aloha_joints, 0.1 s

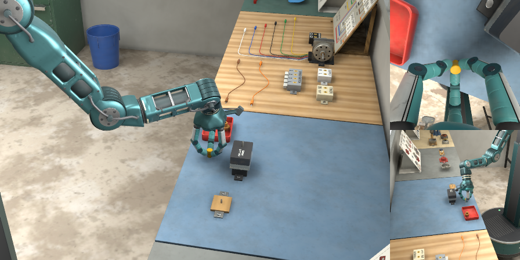R joints -10 27 71 35 -78 118, 545 149 26, 0 0 -100, -33 -94 0, 13, tips 0 -14 152, 14 8 152, -13 7 152. Torso joints 711. Camera 335 -1121 921, 11 83 -54, 99 -13 0
[-0.182, 0.467, 1.235, 0.614, -1.353, 2.061, 0.09, 0.000, -0.014, 0.152, 0.014, 0.008, 0.152, -0.013, 0.007, 0.152, 0.711]

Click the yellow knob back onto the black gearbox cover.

[-0.182, 0.467, 1.235, 0.614, -1.353, 2.060, 0.00, 0.000, 0.006, 0.141, -0.012, -0.007, 0.134, 0.011, -0.007, 0.135, 0.711]
